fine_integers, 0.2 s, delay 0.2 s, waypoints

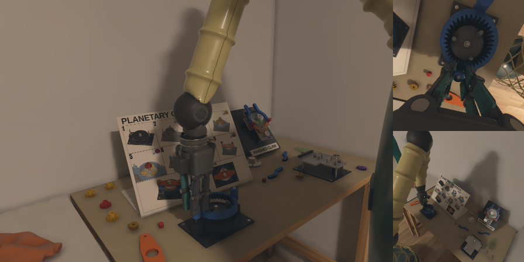R 555 -108 86, 0 0 -100, -95 30 0, 20. Base. Camera 198 386 431, 56 -79 -26, -82 -57 -3
55532,-10829,8562,-18565,25297,-20,1964,0,0,0

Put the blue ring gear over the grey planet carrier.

55543,-10856,7539,-18615,25266,-49,48,10,1,-1
